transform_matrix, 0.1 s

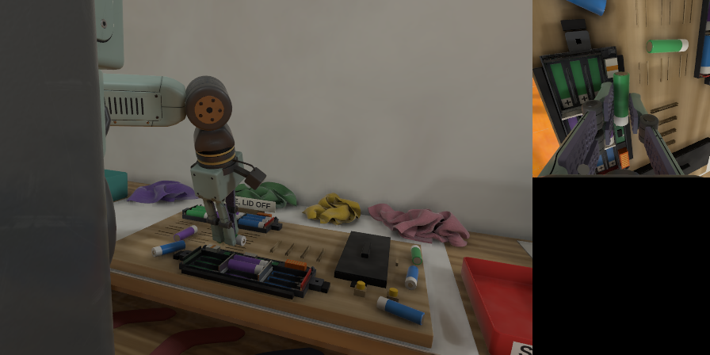R 667 11 82, 34 -3 -94, 92 -19 34, 17. Base. Camera 66 -214 316, 95 25 -20, 26 -96 5
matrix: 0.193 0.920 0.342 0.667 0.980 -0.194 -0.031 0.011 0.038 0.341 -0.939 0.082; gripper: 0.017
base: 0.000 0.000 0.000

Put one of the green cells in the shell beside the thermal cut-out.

matrix: 0.107 0.923 0.368 0.652 0.994 -0.101 -0.037 0.027 0.003 0.370 -0.929 0.077; gripper: 0.010
